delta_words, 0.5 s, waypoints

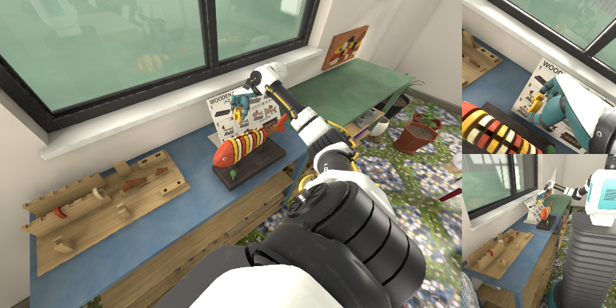R 28 477 637, -16 97 -15, -68 0 73, 25, tips 16 17 125, 15 71 126, 6 45 63, -10 43 56, -22 42 51. Base. Head -43 49. Camera 739, 0 76 65, 100 0 0

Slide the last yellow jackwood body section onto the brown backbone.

R up 1 near 1 tipaway 0 close 15t501512499i502488497m500499500r500500500l500500500 B472460442
